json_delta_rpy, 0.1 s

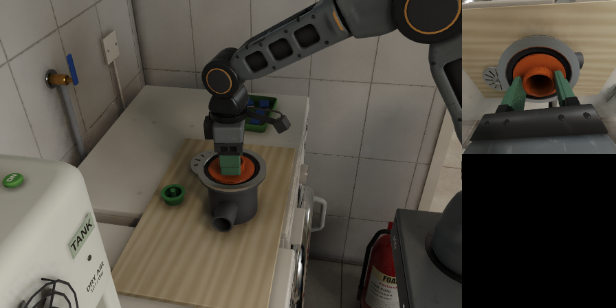R 513 -85 993, -1 0 -100, -12 99 1, 52. Base. Camera 359 606 1511, 18 -79 -58, -98 -19 -4

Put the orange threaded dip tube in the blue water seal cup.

{"arm": {"position": {"x": -0.7, "y": 0.0, "z": -5.3}, "grip": 0.44}}
